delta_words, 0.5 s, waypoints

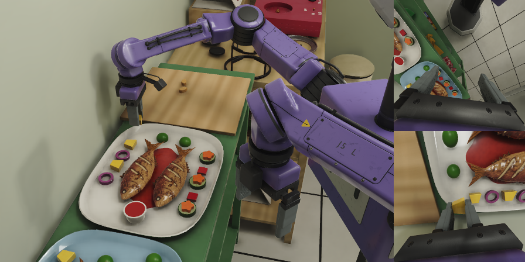R -181 766 1068, 0 100 0, -17 0 -99, 28. L 113 578 533, 0 100 -1, 56 0 -83, 94. Base. Camera 844, 0 61 79, 100 0 0

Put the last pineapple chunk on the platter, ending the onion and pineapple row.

R left 33 up 1 near 106 ccw 42 close 1 L right 0 tipaway 0 B500500500
